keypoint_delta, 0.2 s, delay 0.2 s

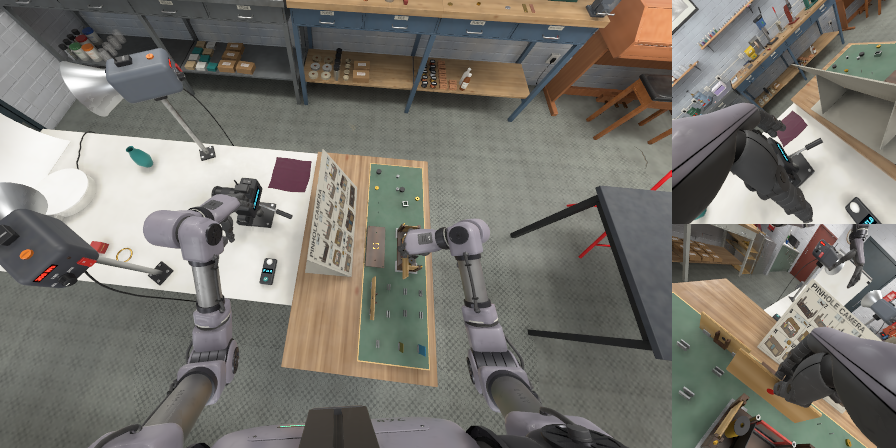R 248 757 183, -5 100 0, -100 -5 2, 0, tips 15 40 124, 21 55 125, 5 53 125, -12 43 56, -28 40 51. L -286 620 251, 0 100 0, -29 0 -96, 96, tips 15 12 123, 26 -105 124, 5 -106 125, -16 -106 122, -40 -102 103. Base. Head -3 69. Camera 939, 0 93 36, 100 0 0

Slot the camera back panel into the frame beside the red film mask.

R515508556502499500502500500t502512496i500494498m500495497r500500500l500499501 L500500500500500500500500500
